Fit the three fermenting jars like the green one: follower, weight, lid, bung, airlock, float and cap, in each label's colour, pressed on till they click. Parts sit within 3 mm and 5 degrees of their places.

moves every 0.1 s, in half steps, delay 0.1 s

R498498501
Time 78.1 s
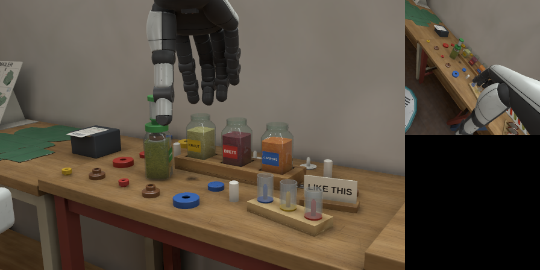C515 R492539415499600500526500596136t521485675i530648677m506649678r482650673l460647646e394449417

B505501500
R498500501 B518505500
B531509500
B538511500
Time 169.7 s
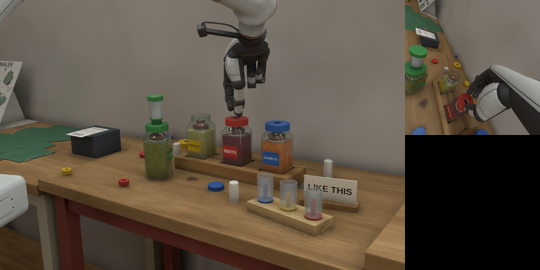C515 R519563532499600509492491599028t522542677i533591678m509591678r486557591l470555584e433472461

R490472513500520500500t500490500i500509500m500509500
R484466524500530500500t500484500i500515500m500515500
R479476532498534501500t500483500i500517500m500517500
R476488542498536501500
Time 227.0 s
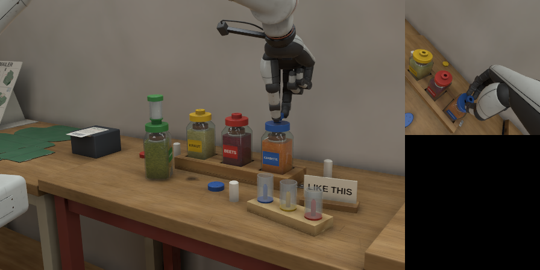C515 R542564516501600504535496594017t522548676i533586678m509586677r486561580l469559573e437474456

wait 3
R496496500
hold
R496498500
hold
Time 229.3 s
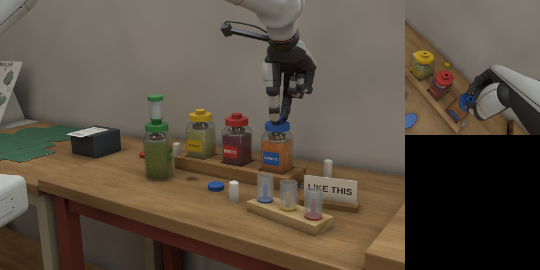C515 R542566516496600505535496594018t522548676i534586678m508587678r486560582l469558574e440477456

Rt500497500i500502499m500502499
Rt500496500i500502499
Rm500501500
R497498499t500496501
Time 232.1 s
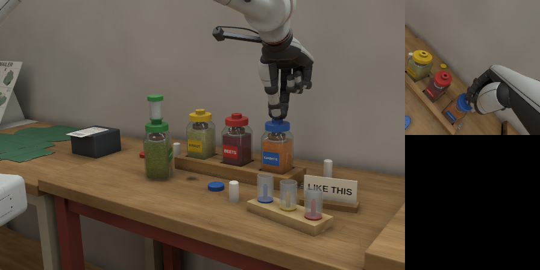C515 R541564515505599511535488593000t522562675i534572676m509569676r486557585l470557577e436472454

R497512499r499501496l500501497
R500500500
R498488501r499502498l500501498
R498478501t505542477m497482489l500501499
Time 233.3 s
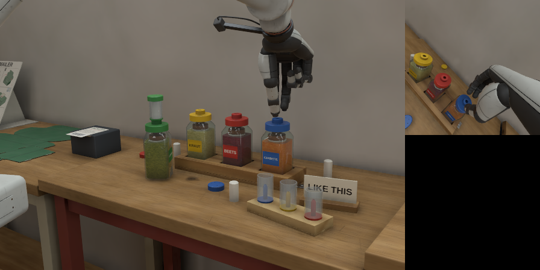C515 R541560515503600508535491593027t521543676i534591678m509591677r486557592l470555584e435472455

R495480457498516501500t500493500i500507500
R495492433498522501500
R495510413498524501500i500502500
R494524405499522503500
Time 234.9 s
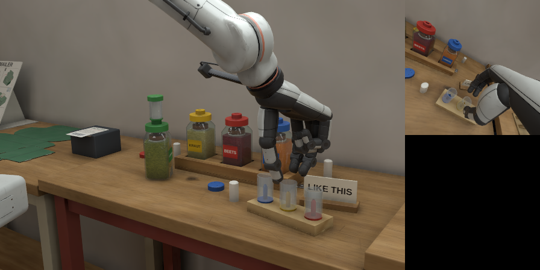C515 R539582461503600503577496564041t521536676i534598678m509597677r486557594l470555585e427464438

hold
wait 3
R499498503
hold
hold
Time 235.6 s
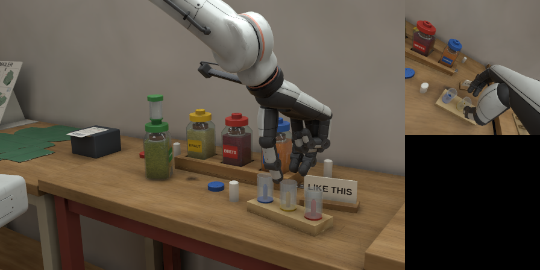C515 R539582461503600503577496564041t521536676i534598678m509597677r486557594l470555585e427464439

hold
R498516501
R498530501
R498532501
R500522500
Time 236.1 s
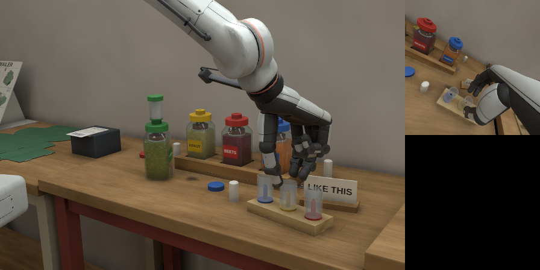C515 R539586462502600502577497564041t521536676i534598678m509597677r486557594l470555585e429465439

R498512501
hold
hold
Rt500502500i500497500m500498500
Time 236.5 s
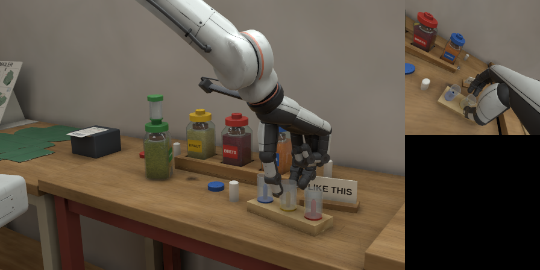C515 R539589462503600502577496564041t521536676i534598678m509597677r486557594l470555585e430466439

Rt500508500i500495500m500492500
Rt500509501i500495500m500495501
Rt500504500i500494500m500496500
Rt500498500i500494500m499500500
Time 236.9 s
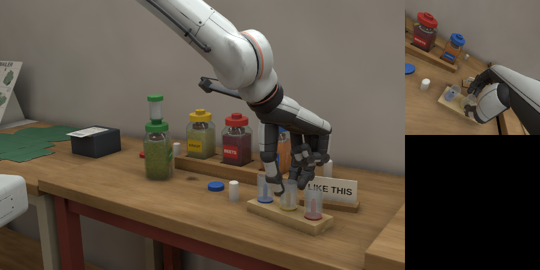C515 R539589462503600502577496564030t521541677i534593678m509592678r486557594l470555585e430466439

Rt500503499i500498500m500497499r500500499l500500499
Rt501509498i499498499m500495499r500501496l501501497
Rt501511498r500500496l501501496
R499496498t501507498i500499499m500497499r500500496l501501496
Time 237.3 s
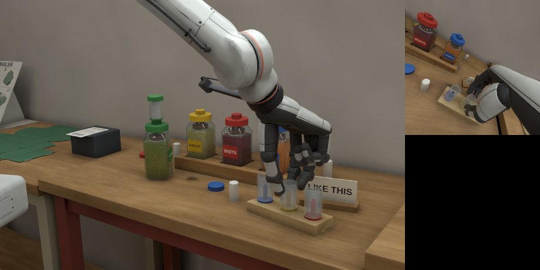C515 R539589462503600502577496564028t521541677i534590678m509591678r486557592l470555584e430466439

R499490498t501507498i500498499m500496498r500500496l501501496
R498482501r500500496
R498478501t500509498i499496499m499494498r500501496l501501497
R498480501r500501496l500501497
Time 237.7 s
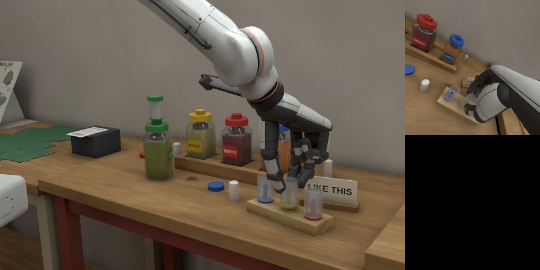C515 R539587461503600503577496564027t522543676i534590678m509591678r486557587l470557579e429465438

R498480501r500501496l500501497
R498476501r500501496l500501497
R496466501t501510498l500501497
R494452507500502500500i500496499r499501497
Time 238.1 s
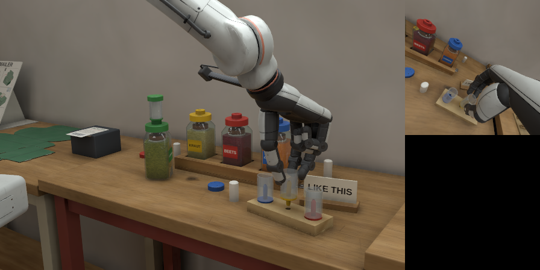C515 R539583461503600502577496564026t521543676i533590678m508591678r486558582l470558575e427464439

R488432518500504500500m500494498r499502498l500501498
R481418533500506500500t500511497
R473418550498506501500t500512497i499495499m500493498r500502499
R467428563498506501500
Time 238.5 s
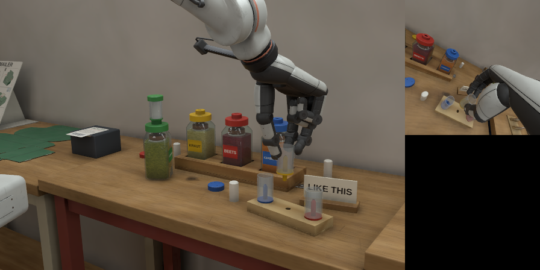C515 R537569465503600503579496562026t521543676i534590678m508591678r486560580l469560572e419459440

R463438573500506500500
R460448578501506502500m500493497
R456452584501508502500
R454458585500508500500
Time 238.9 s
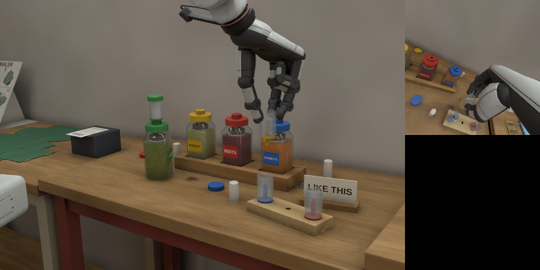C515 R529555481503600502582496558026t521543676i533590678m509591678r486561579l469560572e408453445

R453464588502506499500
R455470587501506502500
R454474590501506502500
R453478592503508501500
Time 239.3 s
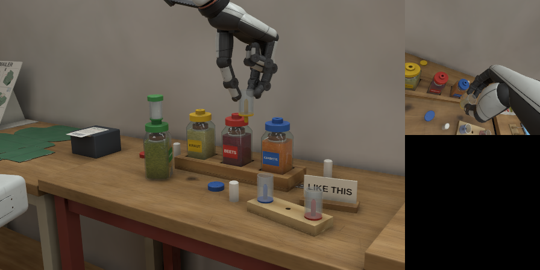C515 R520547500503600501585497553026t521543676i533590678m509590678r486561579l469560572e399451448

R451482593503508501500
R452484590502506499500
R452488590502506499500
R452492590503508501500
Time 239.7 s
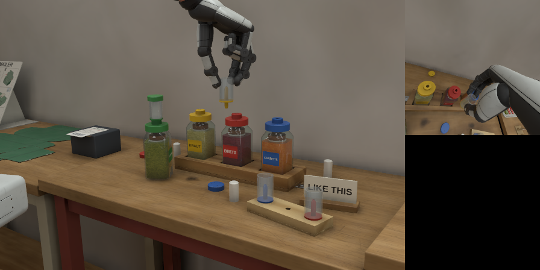C515 R510543520503600502588496548026t521543676i533590678m509590678r486561579l469560572e394450451

R452498590501508502500
R454504590501508502500
R458512584502508499500
R466520565502508499500
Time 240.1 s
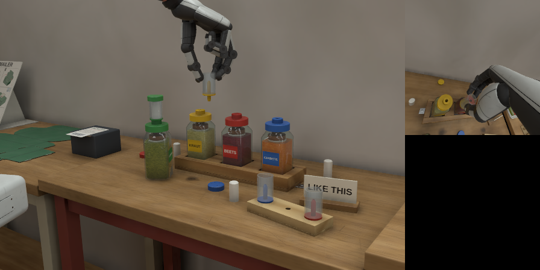C515 R500543541503600501590497542026t521543676i533590678m509590678r486561579l469560572e394451457

R477526539503506501500
R491524515
R498514501
R499504496500500500500
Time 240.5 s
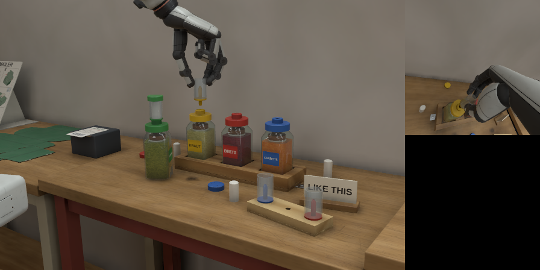C515 R495548550503600502592496538026t521543676i533590678m509590678r486561579l469560572e395452461

hold
hold
hold
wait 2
R500498496500502500500
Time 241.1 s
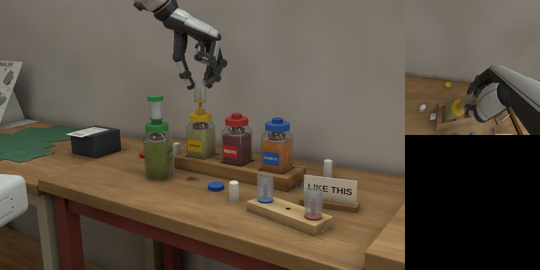C515 R495549550503600501592496538026t521543676i533590678m509590678r486561579l469560572e395452461

hold
hold
hold
R496498500499500498500
R496500500
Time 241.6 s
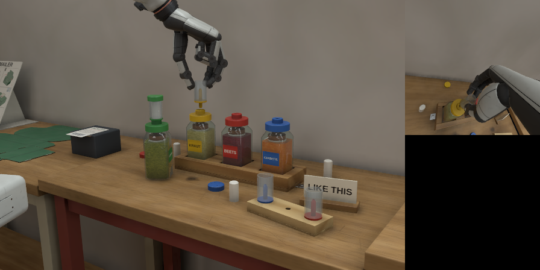C515 R495549550503600501593497537026t521543676i533590678m509590678r486561579l469560572e396452461

R496502500499500498500
R498502501
R500508500
R499514498
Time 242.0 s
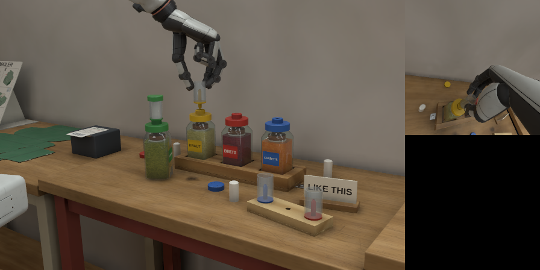C515 R495550550504600501593496537026t521543676i533590678m509590678r486561579l469560572e395452462

R499518496
R499516498
R499510498
hold
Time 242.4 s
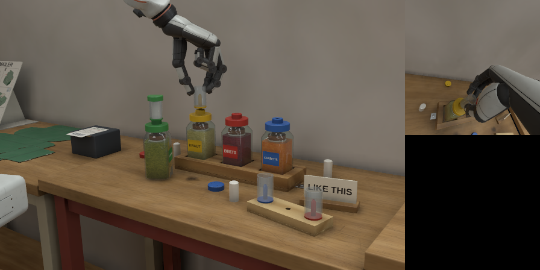C515 R495553550504600501593496537026t521543676i533590678m509590678r486561579l469560572e396452463

hold
Rt500509498i500497499m500494498
Rt500503499i500499499m500498499
Rt500499500i500501500m500501500
Rt500499500i500502500
